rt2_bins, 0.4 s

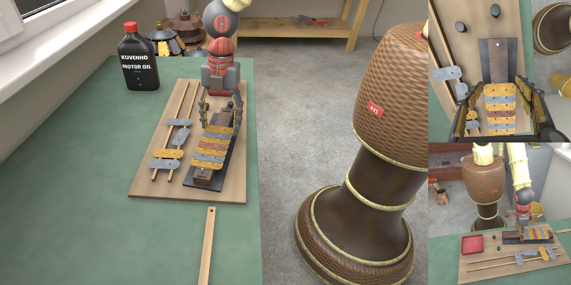R 660 -72 59, 3 5 -100, -87 48 0, 79. Camera 824 507 504, -18 -74 -65, -97 26 -2

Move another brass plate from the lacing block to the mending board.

0 129 126 141 128 128 128 109
